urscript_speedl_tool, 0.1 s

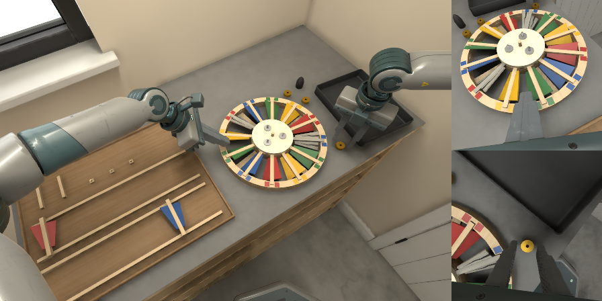R 323 647 413, 0 100 0, 82 0 -58, 36. L -25 627 400, 59 79 14, 22 1 -98, 0. Base. Camera 1549, -3 86 51, 100 3 0

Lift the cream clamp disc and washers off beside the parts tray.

speedl(in_tool([0.099, -0.037, -0.122, 0.00, 0.02, 0.01]), a=5) # right
rq_move(183) # right
speedl(in_tool([0.133, -0.007, 0.006, -0.09, -0.49, 1.12]), a=5) # left
rq_move(255) # left
set_base([0.000, 0.000, 0.00])
